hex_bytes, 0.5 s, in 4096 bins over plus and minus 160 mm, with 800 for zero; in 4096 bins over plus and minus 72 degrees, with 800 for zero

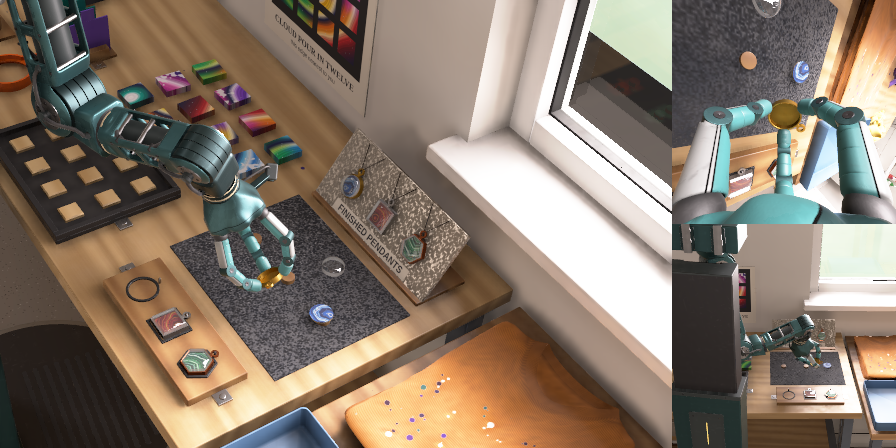R -14 1226 1163, 48 83 -28, 22 -43 -88, 37, tips 0 -25 152, 24 14 152, -24 14 152. Base. Camera 1300, 5 69 72, 100 -7 0

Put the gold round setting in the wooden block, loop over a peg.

4876E46077E97E118ED98800800800800800800800800800800800800
